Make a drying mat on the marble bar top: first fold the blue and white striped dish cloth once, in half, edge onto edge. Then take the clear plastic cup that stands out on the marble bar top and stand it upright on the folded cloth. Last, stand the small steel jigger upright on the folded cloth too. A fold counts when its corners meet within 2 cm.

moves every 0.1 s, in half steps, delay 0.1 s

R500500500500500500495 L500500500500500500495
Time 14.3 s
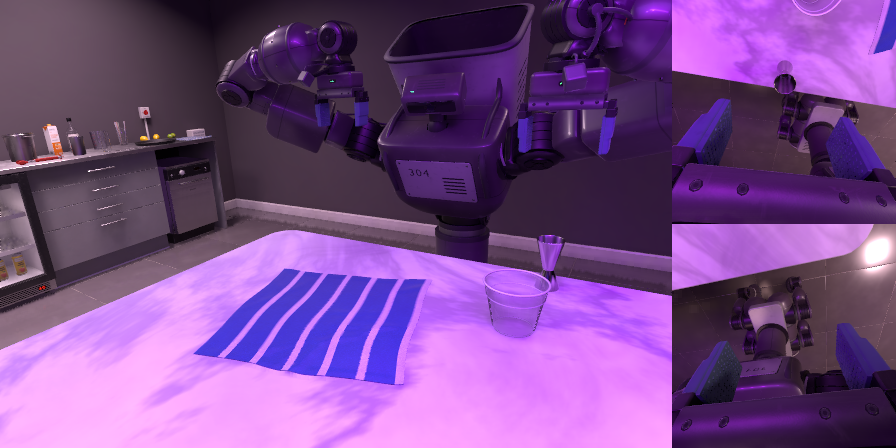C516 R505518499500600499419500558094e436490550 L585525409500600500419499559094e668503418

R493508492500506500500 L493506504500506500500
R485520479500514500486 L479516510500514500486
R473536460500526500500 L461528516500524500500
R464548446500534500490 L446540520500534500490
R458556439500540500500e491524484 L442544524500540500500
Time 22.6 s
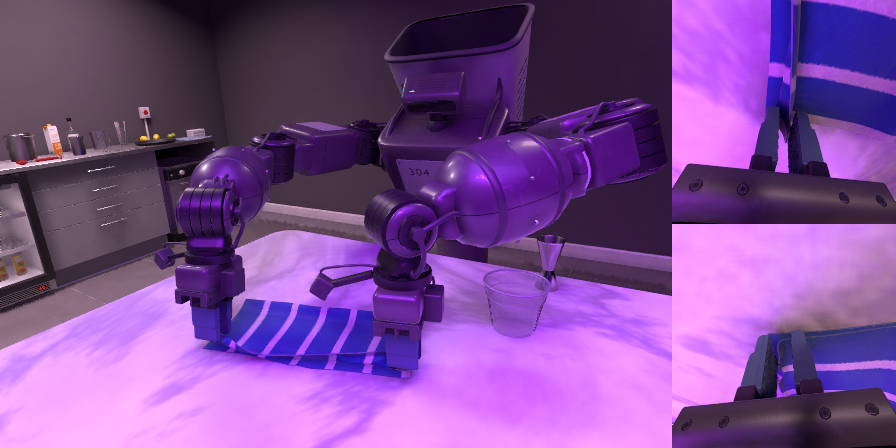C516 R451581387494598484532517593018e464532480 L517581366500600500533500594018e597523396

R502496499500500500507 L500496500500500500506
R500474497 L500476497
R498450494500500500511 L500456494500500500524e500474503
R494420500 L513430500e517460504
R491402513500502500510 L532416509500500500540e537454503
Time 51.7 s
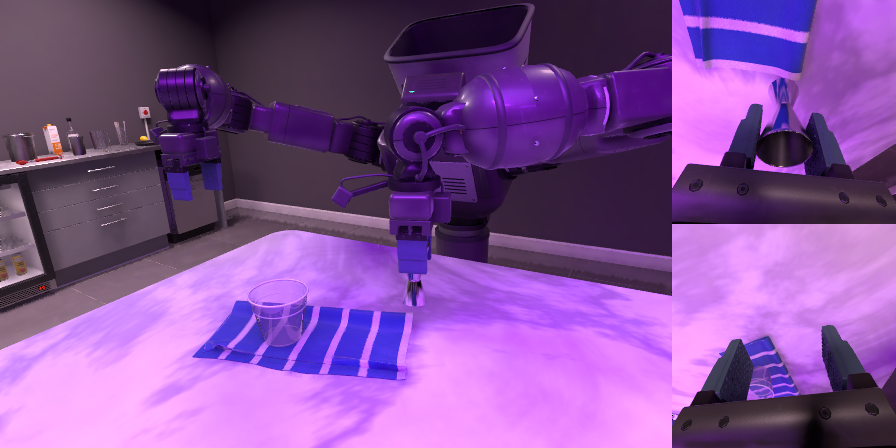C516 R436539441500600500544500590069e434507526 L523559389501600500532500595041e609508398

L411532461e404524511
L440548473
L468552485
L491544492
L497530497
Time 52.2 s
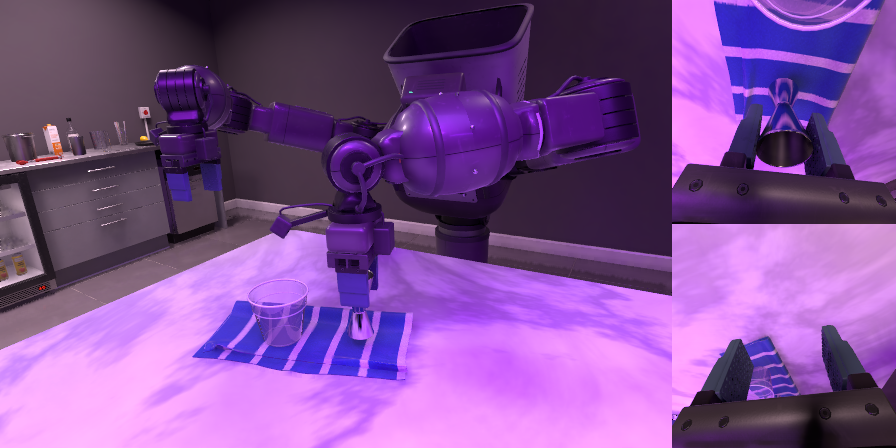C516 R436539440500600500544500590069e434508526 L504567381501600500532500595041e589515400

L500516500
hold
hold
hold
hold
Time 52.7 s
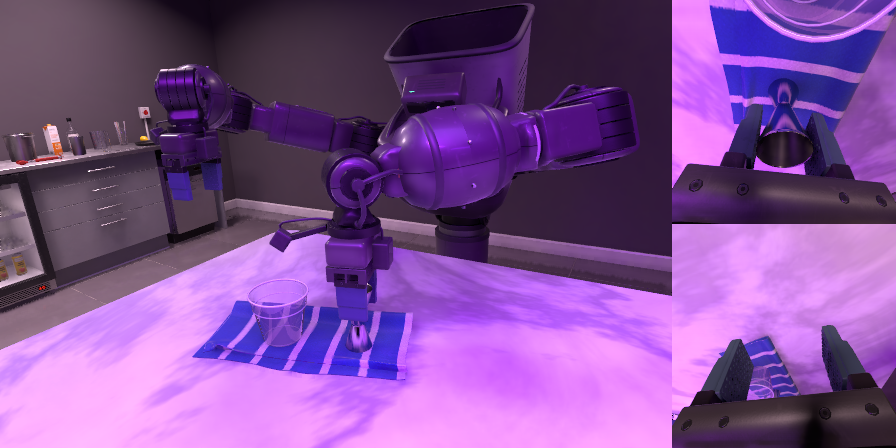C516 R436539441500600500544500590069e434507526 L504570381500600500532500595041e588517399

L500500500
hold
hold
hold
hold
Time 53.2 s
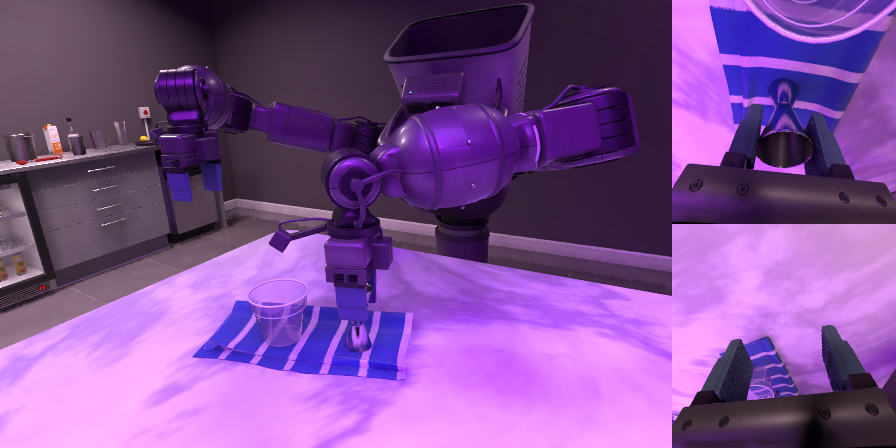C516 R436539440500600500544500590069e434508526 L504570381500600500532500595041e588517399

hold
L500502500500500500521
hold
L500500500
hold
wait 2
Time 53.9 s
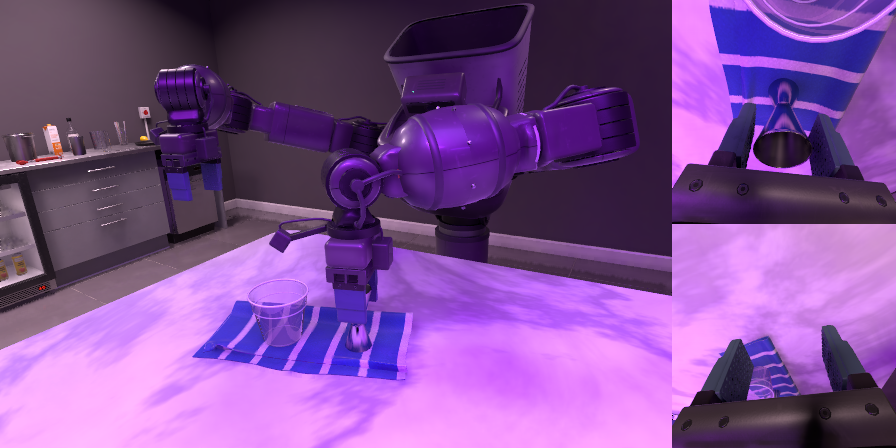C516 R436539440500600500544500590069e434507526 L504570381500600500532500595060e588517399

hold
hold
L500490500
L502474499
L503448500
L505424506
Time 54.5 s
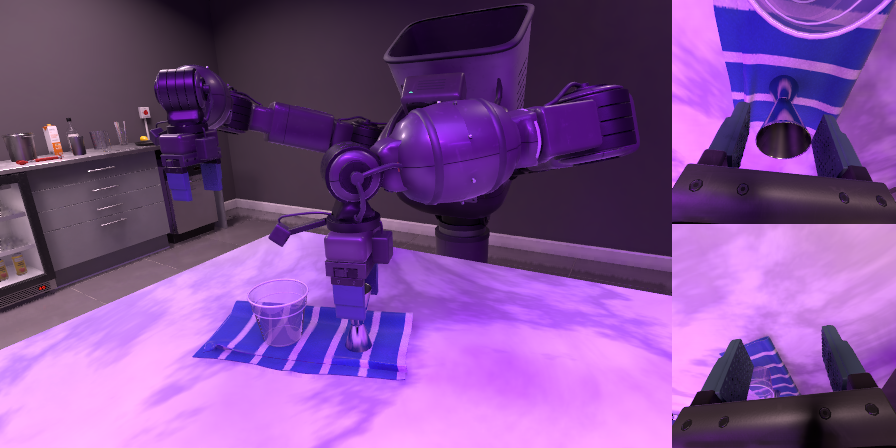C516 R436539440500600500544500590069e434508526 L504567381500600500532500595062e588516399

L514416522500500500510e518454508
L531426545
L546440563500500500520
L554450572
L551454572502500499528e557466501
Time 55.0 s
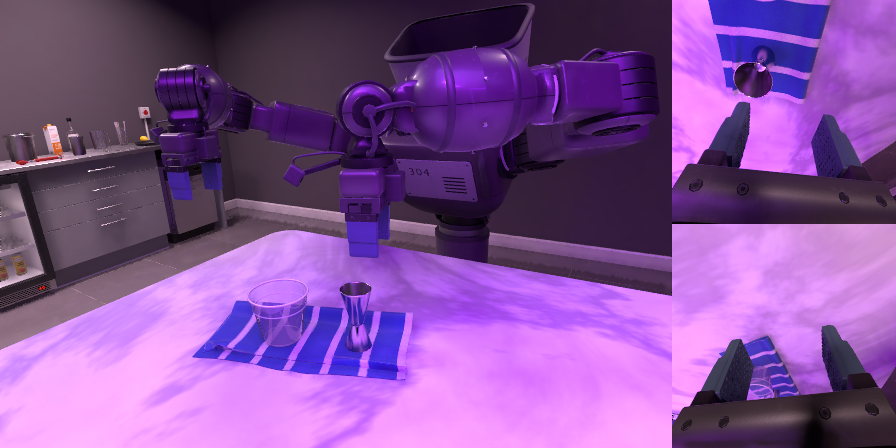C516 R436539441500600500544500590069e435507526 L511549390500600499532501595068e596506400

L547458570e551468504
L540462558500500500505e539472506
L530474540
L518486524
hold
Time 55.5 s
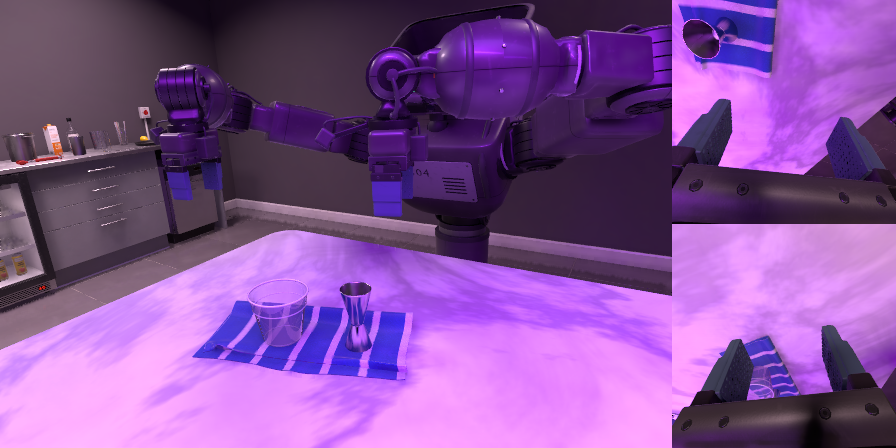C516 R436539441500600500544500590069e435507526 L521540404500600499532501595094e607499401

hold
hold
hold
hold
L500500500
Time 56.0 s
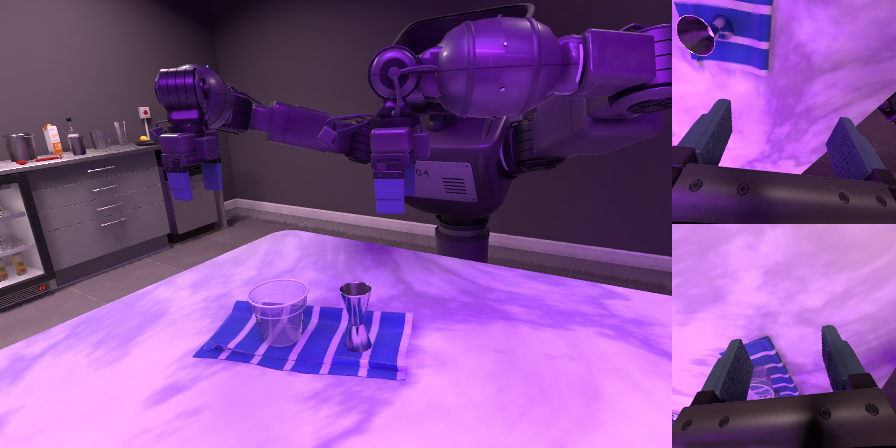C516 R436539441500600500544500590069e434507526 L521540405500600499532501595094e608499401

hold
hold
hold
hold
hold
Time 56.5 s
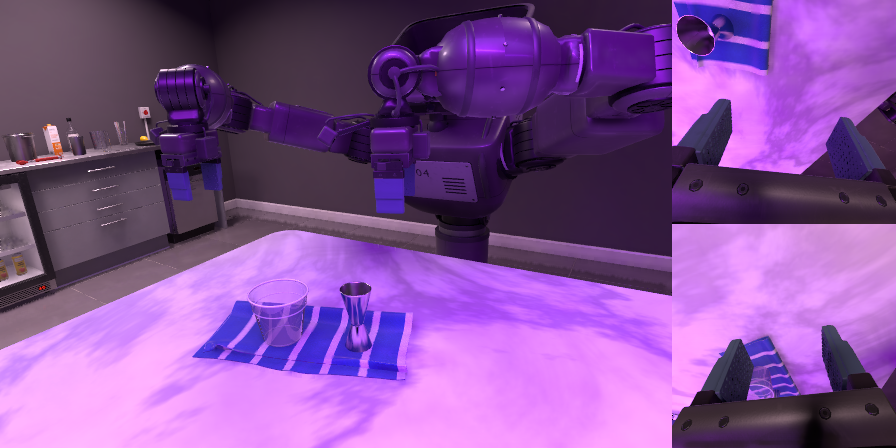C516 R436539441500600500544500590069e434507526 L521540405500600500532500595094e608499401

hold
hold
hold
hold
hold
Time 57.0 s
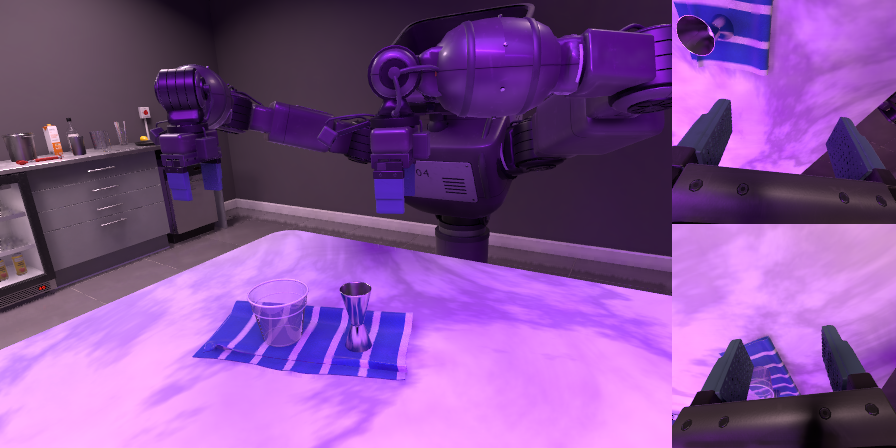C516 R436539441500600500544500590069e434507526 L521540405500600500532500595094e608499401

hold
hold
hold
hold
hold
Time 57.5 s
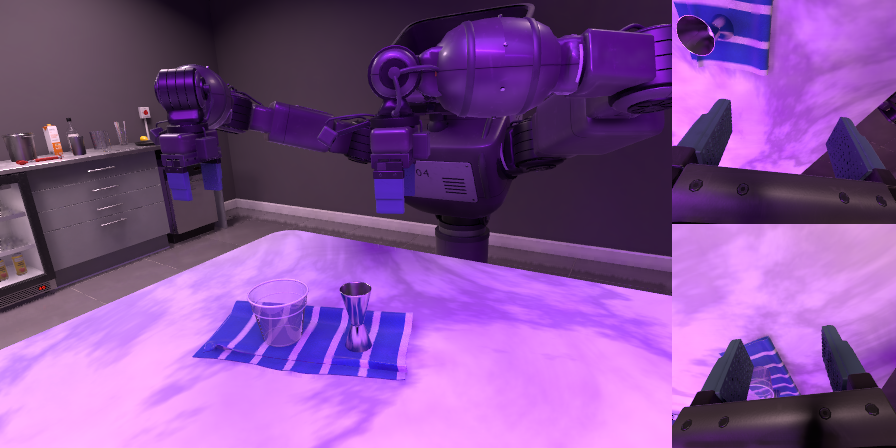C516 R436539441500600500544500590069e434507526 L521540405500600500532500595094e608499401

done
